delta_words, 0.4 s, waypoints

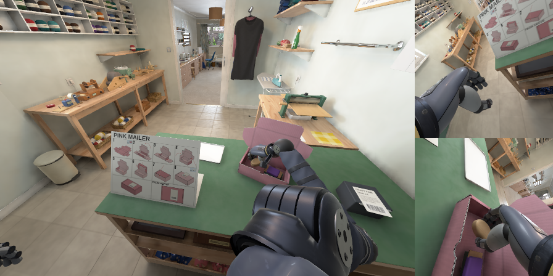R 267 548 530, 21 96 18, -64 0 77, 39, tips 15 21 124, 21 76 125, 4 73 126, -13 70 121, -27 71 109. L -458 432 70, -3 99 13, 24 14 -96, 33, tips 15 -23 125, 21 -71 125, 4 -71 125, -13 -71 121, -27 -74 109. Base. Head -48 36. Camera 614, 0 59 81, 100 0 0

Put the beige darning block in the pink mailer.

R right 2 down 42 tipaway 0 close 15t499511498i500496499m500493498r500500500l500500500 L right 0 open 1t500500500i500501500m500500500r500501500l500501500 B500500500
